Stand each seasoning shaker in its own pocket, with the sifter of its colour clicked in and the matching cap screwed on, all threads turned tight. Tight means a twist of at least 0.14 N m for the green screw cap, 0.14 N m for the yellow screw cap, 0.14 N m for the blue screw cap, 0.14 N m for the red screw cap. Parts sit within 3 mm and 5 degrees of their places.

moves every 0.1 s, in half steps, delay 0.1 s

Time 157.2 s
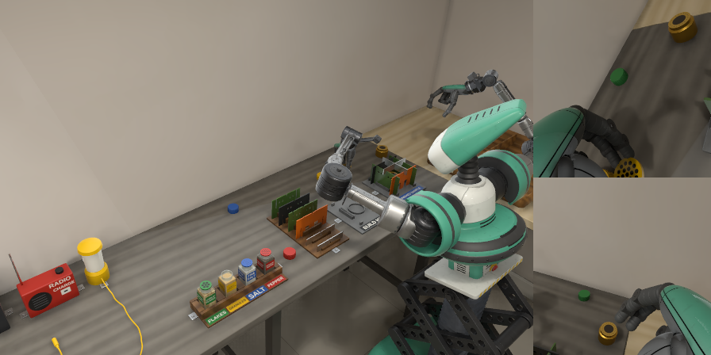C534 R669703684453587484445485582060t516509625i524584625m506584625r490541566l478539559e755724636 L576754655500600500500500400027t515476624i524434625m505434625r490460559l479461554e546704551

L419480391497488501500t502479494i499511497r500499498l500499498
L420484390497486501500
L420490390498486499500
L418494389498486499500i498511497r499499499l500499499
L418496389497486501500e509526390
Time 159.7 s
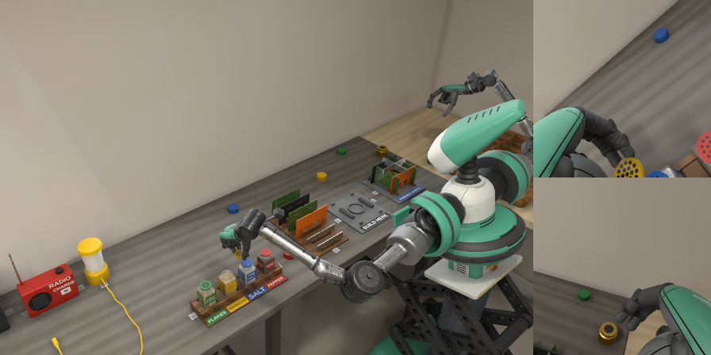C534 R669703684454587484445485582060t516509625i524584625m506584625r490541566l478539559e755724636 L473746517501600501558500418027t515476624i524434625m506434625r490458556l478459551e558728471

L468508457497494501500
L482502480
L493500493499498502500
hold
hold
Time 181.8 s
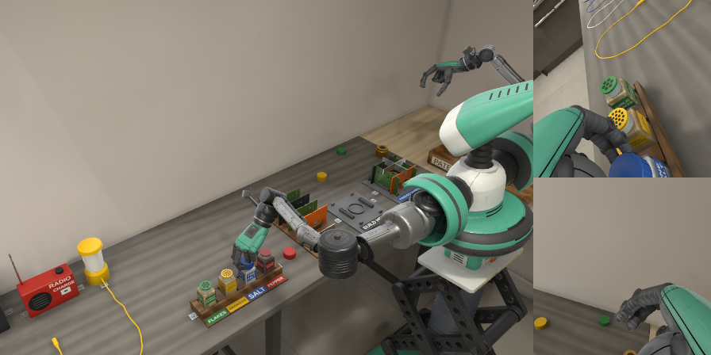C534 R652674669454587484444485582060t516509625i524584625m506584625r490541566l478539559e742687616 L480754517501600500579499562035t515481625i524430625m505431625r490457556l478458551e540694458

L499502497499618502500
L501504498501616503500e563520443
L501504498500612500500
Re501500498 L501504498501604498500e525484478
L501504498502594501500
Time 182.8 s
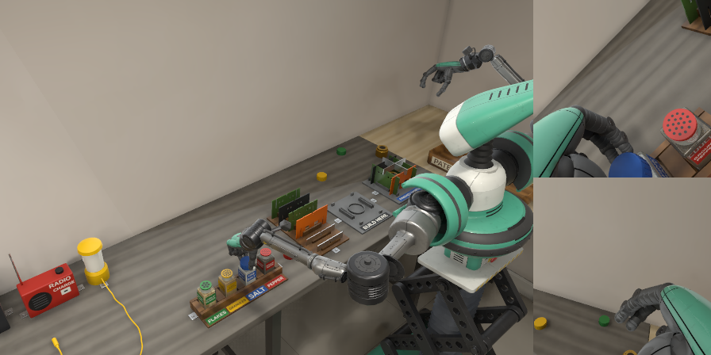C534 R652674669454587484444485582060t516509625i524584625m506584625r490541566l478539559e742687616 L481754518500600499539499408035t515480624i524430625m505430625r490457556l478458551e552695443

L503502499502616501500
L503502499502620501500
L503502499500620500500
L503502499498620499500
L503502499498618499500e447490616
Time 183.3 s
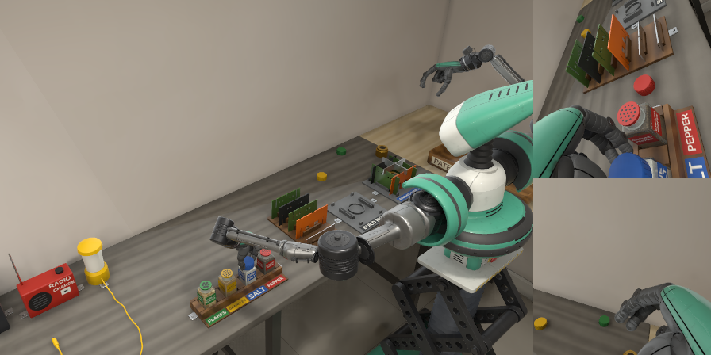C534 R652674669454587484444485582060t516509625i524584625m506584625r490541566l478539559e742687616 L481754517499600500444500417035t515480624i524430625m505430625r490457556l478458551e537693462

L503502499498618499500t502461485
L503502499498620499500e476490596
L503502499498620499500
L502500501498594499500
L502500501498550499500
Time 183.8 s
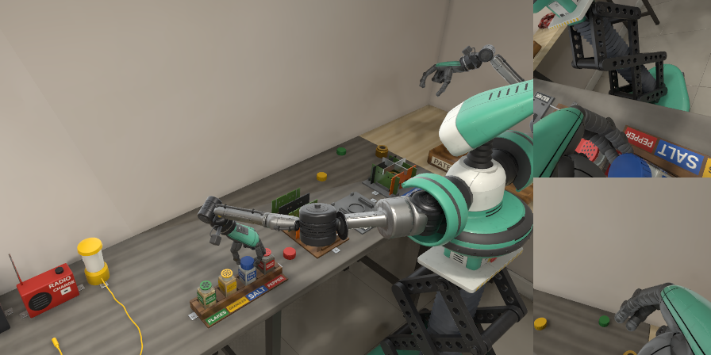C534 R652674669454587484444485582060t516509625i524584625m506584625r490541566l478539559e742687616 L481754517499600501400499507035t513481624i524431625m505431625r490457556l478458551e528691486

hold
hold
Lt503469491i498515496m500515495
Lt501489498i499505499m500505498
L501502498500498500500t500501500i500499500m500499500
Lt500501500i500499500m500499500
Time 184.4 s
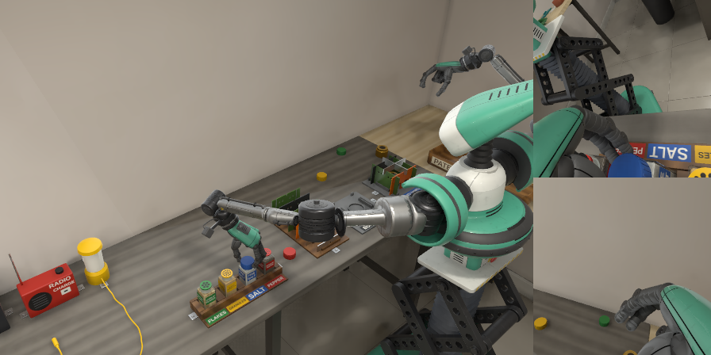C534 R652674669454587484444485582060t516509625i524584625m506584625r490541566l478539559e742687616 L481754517500600500404500528037t513482624i524430625m505430625r490457556l478458551e528691489

L500500500500498500500t500501500i500498500m500498500
L500500500500496500500t500501500i500497500m500498500
L500500500500478500500t500503500i500494500m500494500r500501501l500501501
L500500500500454500500t501507500i500490500m501490500r500501504l500500503
L500500500500420500500t502505500l500501504e507500466
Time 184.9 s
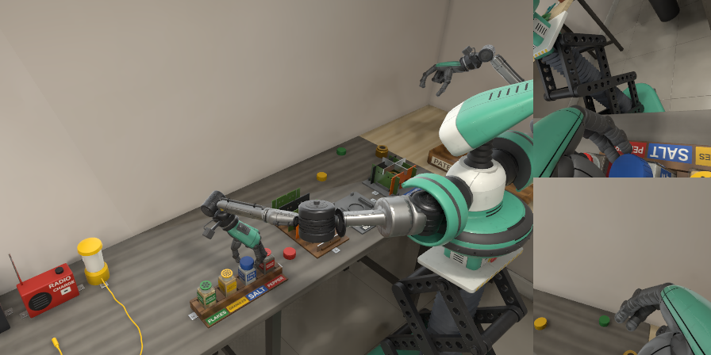C534 R652674669454587484444485582060t516509625i524584625m506584625r490541566l478539559e742687616 L481755517500600500401500517046t513486624i524425625m505425625r490458557l478458552e528691488

L499500497500394500500t502502500r500501507l501502506
L498498499501380498500t501499500
L499498497503378499500r500501505l501500502
L501498498502378501500t500499500r500500502l500500502
L501498498502376501500
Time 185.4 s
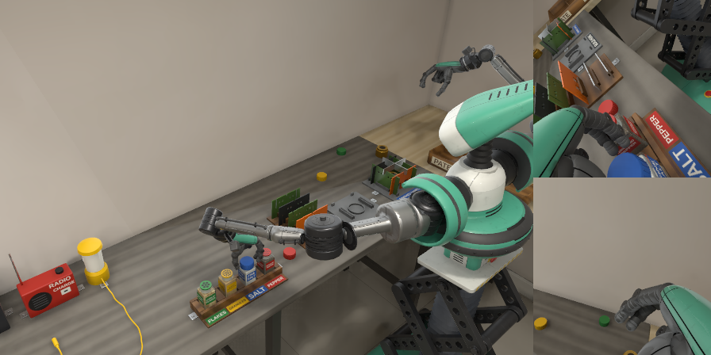C534 R652674669454587484444485582060t516509625i524584625m506584625r490541566l478539559e742687616 L481755517500600499422499437056t515489624i524418625m506418625r490459565l478460558e532692471

L500498500502376501500
L501498498502378501500l501501501e578522407
L502498501502386501500
L501498503502394501500e561512446
L500500500502402501500
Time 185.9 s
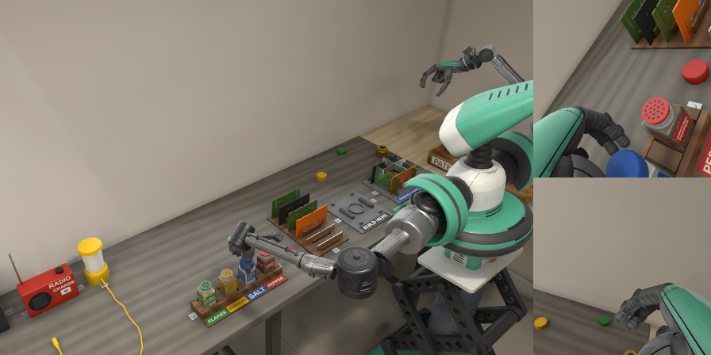C534 R652674669454587484444485582060t516509625i524584625m506584625r490541566l478539559e742687616 L481755517501600499518499402055t515489624i524418625m506418625r490459566l479461560e550696446

L499498502501408503500
L501500503501412503500
L501498503502410501500e501498498
L499498502502406501500
L497498501500402500500e470504522
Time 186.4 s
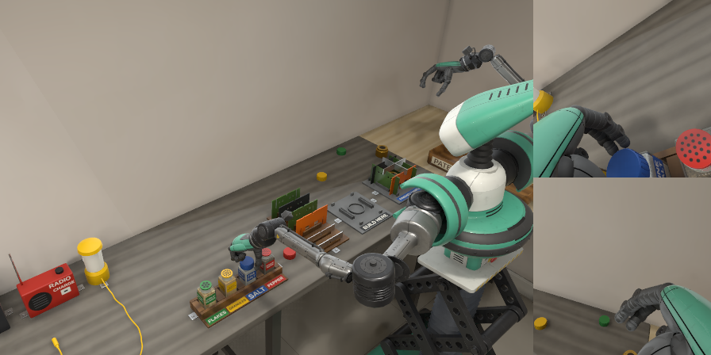C534 R652674669454587484444485582060t516509625i524584625m506584625r490541566l478539559e742687616 L481755517501600500584499446056t515489624i524418625m506418625r490459566l479461560e556695440

L499500502500392500500
L499500502500382500500
L499500502497378501500
L499500502498376499500
L499500502498376499500
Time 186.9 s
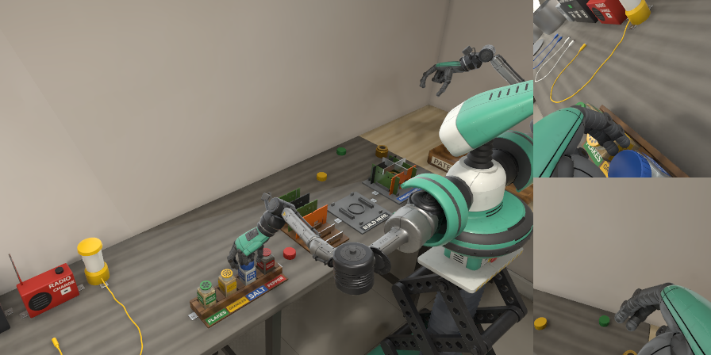C534 R652674669454587484444485582060t516509625i524584625m506584625r490541566l478539559e742687616 L481755518500600501588500548056t515489624i524418625m506418625r490459566l479461560e541694456

L502500501499376497500e441490600
L503500499498376496500
L502496501498388496500e465488584
L502498501498430496500
L500496500500472500500
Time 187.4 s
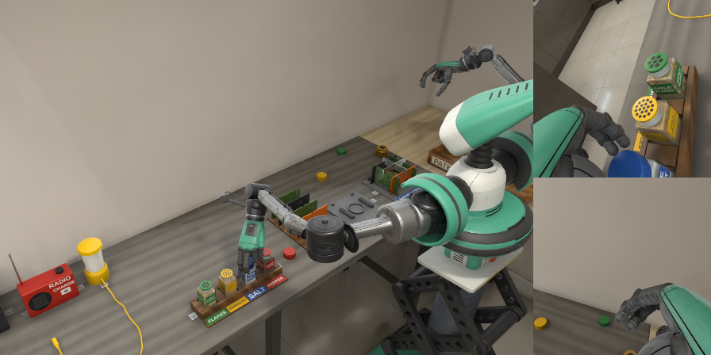C534 R652674669454587484444485582060t516509625i524584625m506584625r490541566l478539559e742688616 L481755517500600500504500600056t515489624i524418625m506418625r490459566l479461560e530691477

L501498498500496500500
hold
Lt500496500i500503500m500503500
Lt500495500i500505500m500505500
L498498499t500495500i500505500
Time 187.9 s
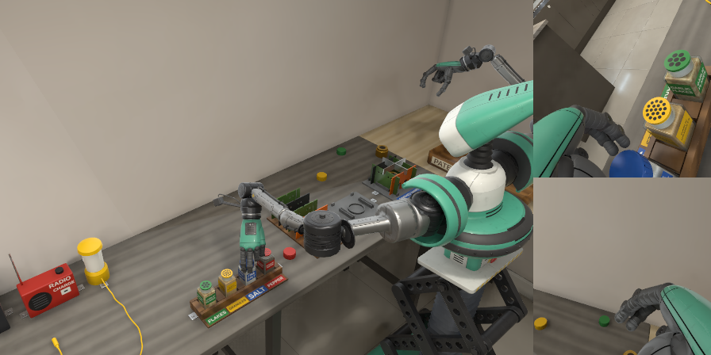C534 R652674669454587484444485582060t516509625i524584625m506584625r490541566l478539559e742688616 L481755517500600500499500600054t515488624i524419625m506419625r490459566l479461560e530691477

Lt500496500i500505500m500505500
Lt500496500i500505500m500505500
Lt500496500i500505500m500505500
Lt500496500i500505500m500505500
Lt500501500i500501500m501502500
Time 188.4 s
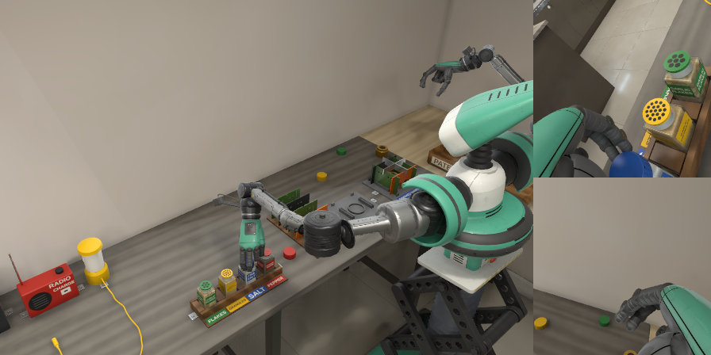C534 R652674669454587484444485582060t516509625i524584625m506584625r490541566l478539559e742688616 L480754517500600500499500600039t515482625i524427626m506428626r490459566l479461560e530691477

L500500500500506500500t501485497i499507498m500506498r500500499l500500498
L500500500500522500500t502470491i498514496m500513495r500500497
L500500500500544500500t504461486i498519495m499518493l501500497
L500498500500574500500i498519495r500500497l501499497
L501498498500598500500t503462486i498521494m500519493r500500497
L501500498500612500500l501499498
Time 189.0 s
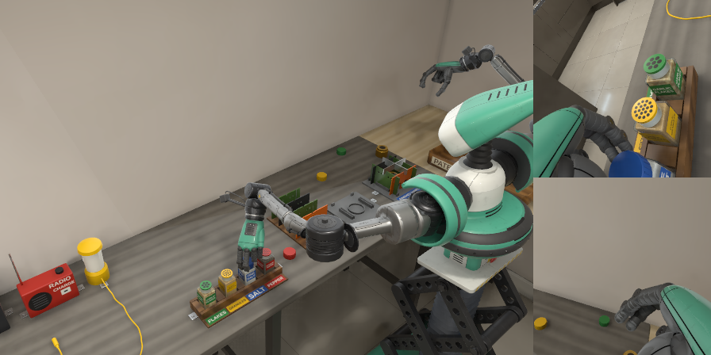C534 R652674669454587484444485582060t516509625i524584625m506584625r490541566l478539559e742688616 L480754517500600500529500596035t516479624i524428625m505429625r490460563l479461557e532692471

L499500497502614501500i497521494r500500497l500500498
L499500497502614501500
L501500498500614500500t504462486r500499497l500500498
L501500498500614500500e568512427
L502500497500614500500
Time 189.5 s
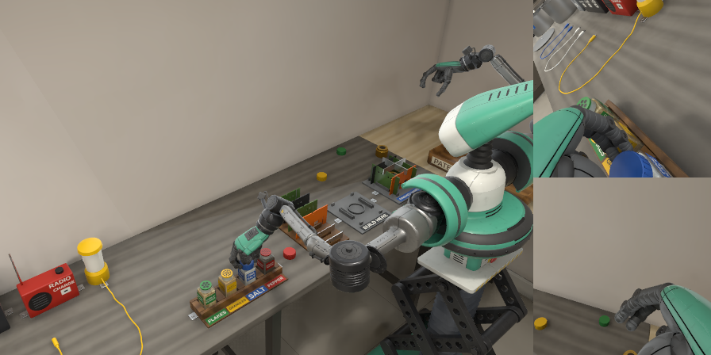C534 R652674669454587484444485582060t516509625i524584625m506584625r490541566l478539559e742688616 L481754518501600499599499517035t515479624i524429625m507429625r490459558l479460553e549696446

L502502497502608501500r500499498l500499499
L502502497503600499500e532484475
L501502498501592498500
L501502498501588498500r499499499l500499499
L499502497501586498500
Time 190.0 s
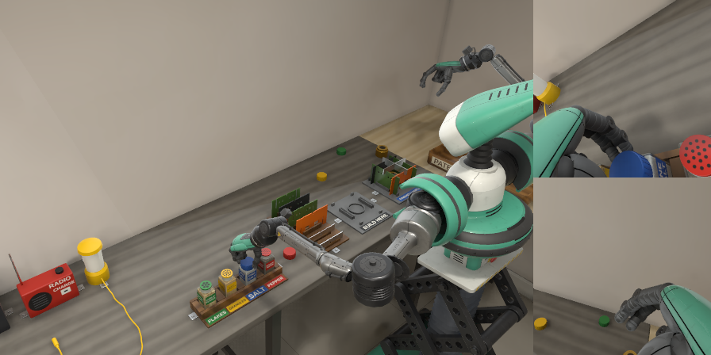C534 R652674669454587484444485582060t516509625i524584625m506584625r490541566l478539559e742687616 L481755517499600499574500433035t515479624i524429625m507429625r490458556l478459552e556694440

L501502498502590497500
L501500498502594497500
L501500498501600498500
L501500498501608498500
L500500500499614497500
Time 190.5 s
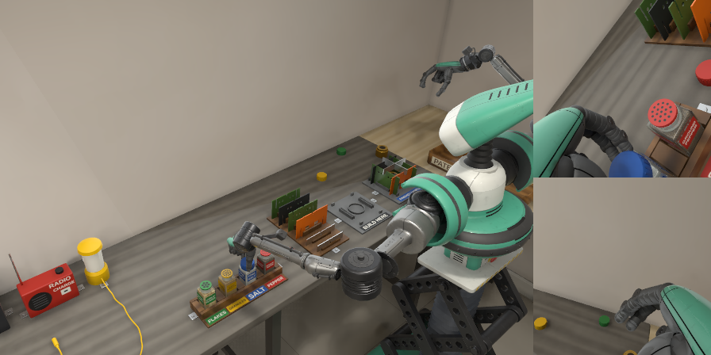C534 R652674669454587484444485582060t516509625i524584625m506584625r490541566l478539559e742687616 L481755517499600500501500400035t515479624i524429625m507429625r489457556l478458551e545694450

L500500500498616499500
L501502503500616500500
L501500503500614500500
L502500501500586500500
L502500501498542499500
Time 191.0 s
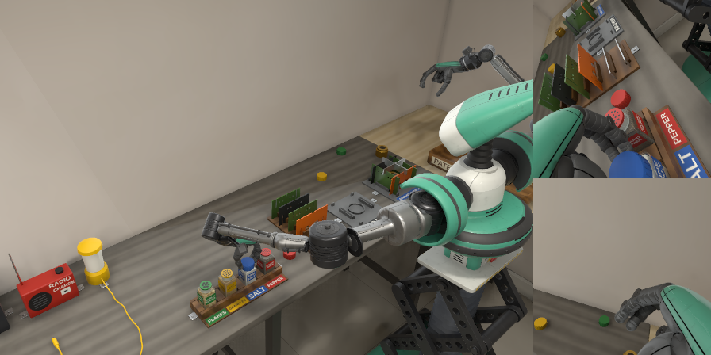C534 R652674669454587484444485582060t516509625i524584625m506584625r490541566l478539559e742687616 L480755517500600501421500439035t516479624i524429625m507429625r489457556l478458551e532693471

L501500498498512499500
hold
hold
hold
L501500498500512500500e495494511
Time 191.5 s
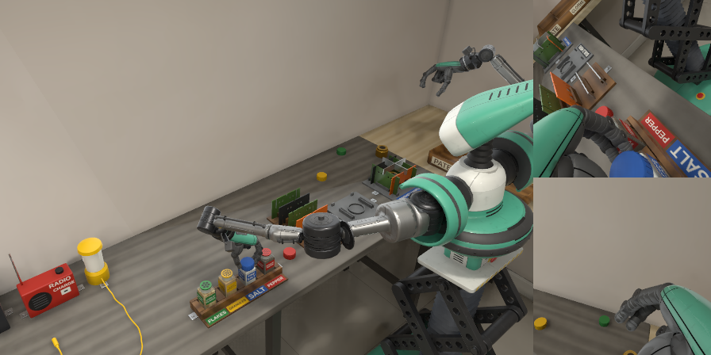C534 R652674669454587484444485582060t516509625i524584625m506584625r490541566l478539559e742687616 L480755517500600500411500454035t518479624i524429625m506430625r489457556l478458551e530693477

L501500498500524500500
L500500500500530500500t500461485m499517493
L500500500500530500500
L500500500500530500500
L502500501500530500500t498462486m501516494
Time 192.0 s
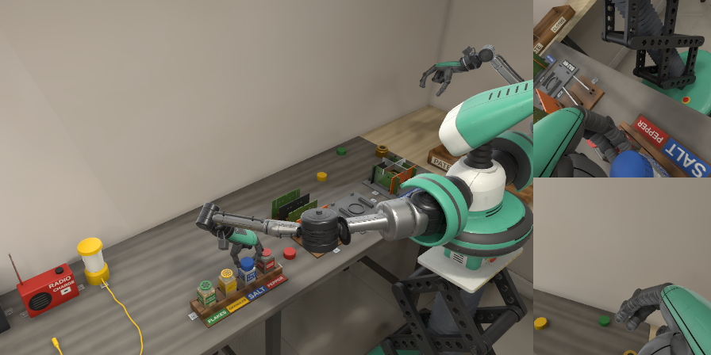C534 R652674669454587484444485582060t516509625i524584625m506584625r490541566l478539559e742687616 L480755517500600500404500473035t519479624i523428625m505430625r489457556l478458551e529693483

L502500501500530500500
L502500501500532500500
L501500498500532500500t495462485
L501500498500530500500
L500500496498524499500t490461485
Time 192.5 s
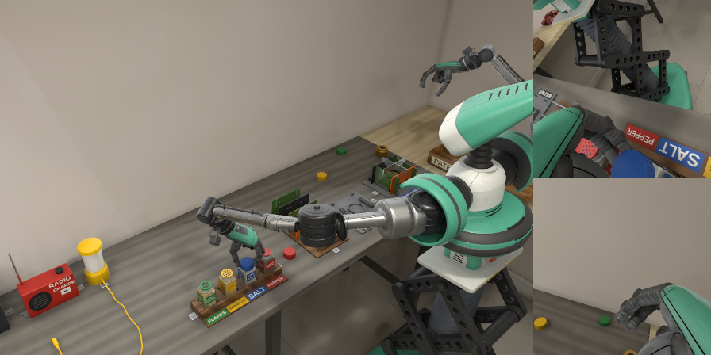C534 R652674669454587484444485582060t516509625i524584625m506584625r490541566l478539559e742687616 L480755518500600501400500496035t523479624i523428625m505431624r489457556l478458551e528693487

L499500497500490500500
hold
Lt491462485m500514495
hold
hold
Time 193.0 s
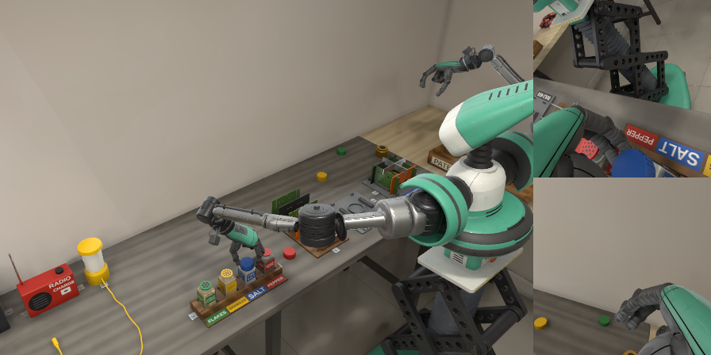C534 R652674669454587484444485582060t516509625i524584625m506584625r490541566l478539559e742687616 L480755518500600501400500496035t519479624i523427625m505431625r489457556l478458551e528693487

Lt495480495i500511498m501507498
Lt501500500i500501500m501500500
Lt501501500i500499500m500499500
L501500498t500501500i500498500m500498500
Lt499501500i500498500m500498500
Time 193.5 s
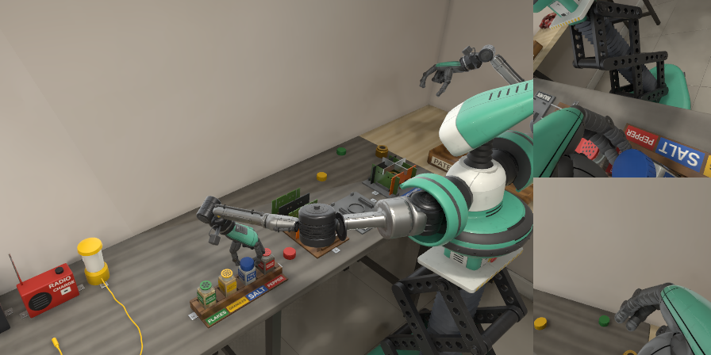C534 R652674669454587484444485582060t516509625i524584625m506584625r490541566l478539559e742687616 L480755518500600501400500496039t520482624i523425626m505430625r489457556l478458551e528693487

L500498500500500500500t499502500i500498500m500497500
L500490500t498508500i500493500m501491500r500501504l501502502
L503478502500498500500t497510500i500489500m501486500l501502503
L509466508500488500500t497507500i500493500m501490500r500502507l501502506
L517460518500476500500t498503500
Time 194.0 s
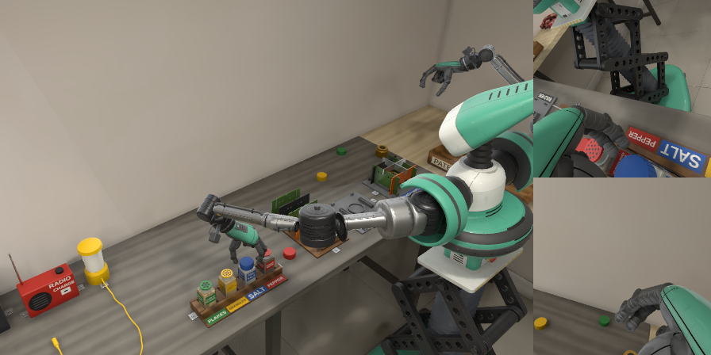C534 R652674669454587484444485582060t516509625i524584625m506584625r490541566l478539559e742687616 L481752518500600500400500495058t517490624i523416626m506418625r490459559l478460554e528692486

L532464529500458500500t499500500r500500503
L543472541500444500500r500500502l500500502
L552484549500434500500r500500502
L556492554501428498500i501500500l500500502
L559498557501426498500r500500502
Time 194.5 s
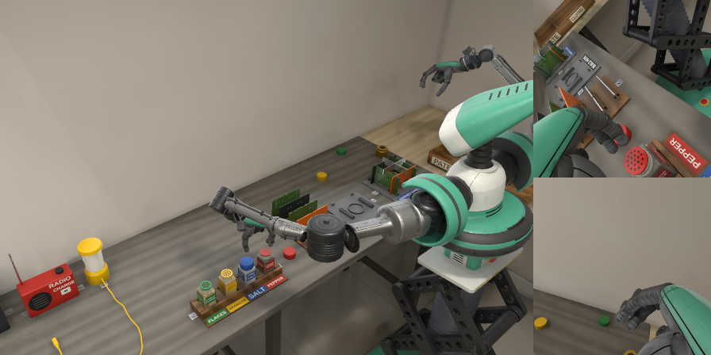C534 R652674669454587484444485582060t516509625i524584625m506584625r490541566l478539559e742687616 L491745527499600499412499453061t515491624i523415626m506416625r490459565l478461558e532691472

L559504557501426498500
L557510556503426499500
L556518554502426501500
L553530551500426500500
Re500500500 L549540549500426500500e530514462
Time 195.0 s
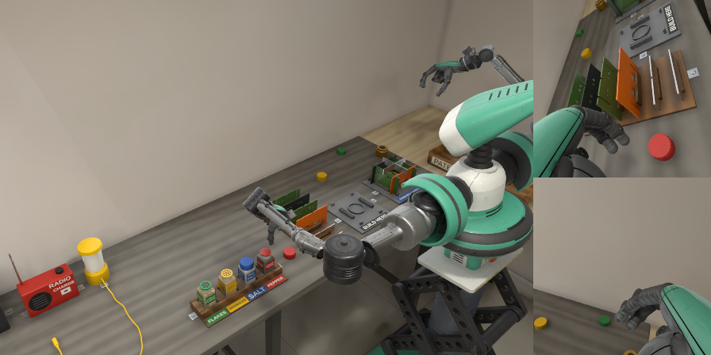C534 R652674669454587484444485582060t516509625i524584625m506584625r490541566l478539559e742687616 L507749543499600499465498406061t515491624i524415626m506416625r490459566l478461560e542693454

L540552541502426501500
L533560534503426502500
L526566523502432501500
L517562518502440501500
L510548511502456501500
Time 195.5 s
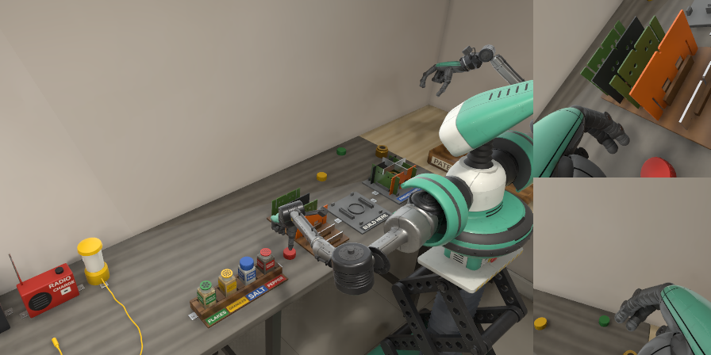C534 R652674669454587484444485582060t516509625i524584625m506584625r490541566l478539559e742687616 L515761550500600499520499402061t515491624i524415626m506416625r490459566l478461560e546695450

L506532506502470501500
L502516501502484501500
L500506500
hold
hold
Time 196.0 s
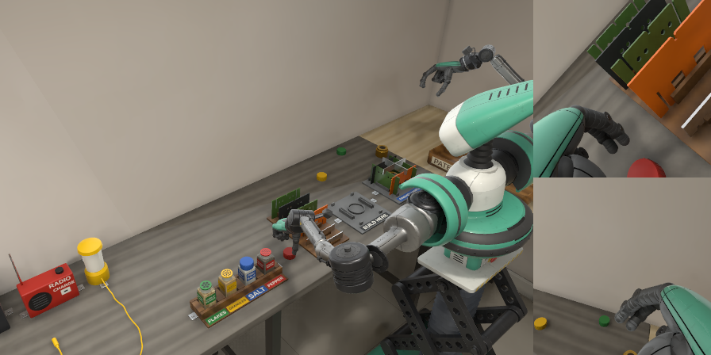C534 R652674669454587484444485582060t516509625i524584625m506584625r490541566l478539559e742687616 L516767551500600500538500408061t515491624i524415626m506416625r490459566l478461560e545695450

hold
L500506500
L503512499
L503520499
L503526499
L502530501
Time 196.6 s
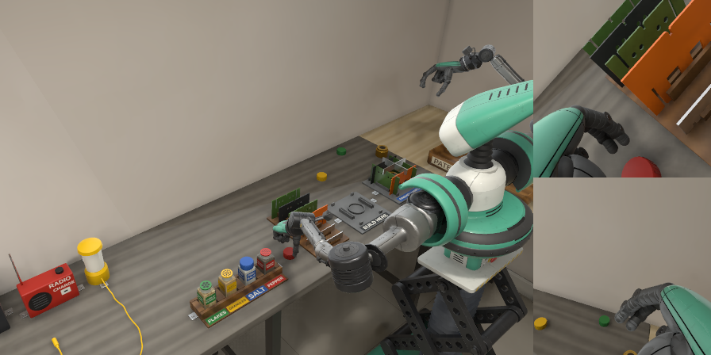C534 R652674669454587484444485582060t516509625i524584625m506584625r490541566l478539559e742687616 L516770551500600500538500408061t515491624i524415626m506416625r490459566l478461560e545695451

L500528500
L500520500
L500512500
L500506500
hold
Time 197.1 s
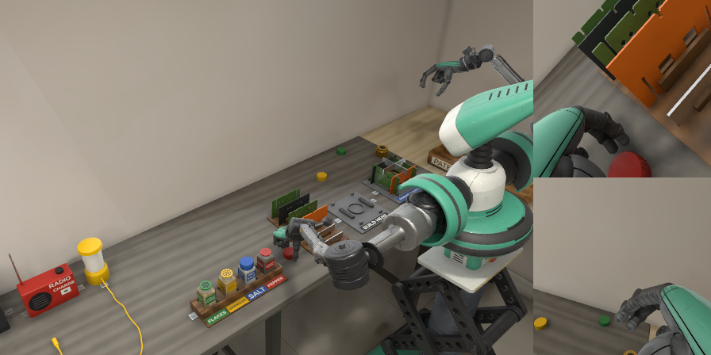C534 R652674669454587484444485582060t516509625i524584625m506584625r490541566l478539559e742687616 L516776551500600500538500408061t515491624i524415626m506416625r490459566l478461560e543695453

hold
hold
L500500500500498500500t500495500i500504500m500505500
hold
Lt500495500i500504500m500505500
Lt500496500i500505500m500505500
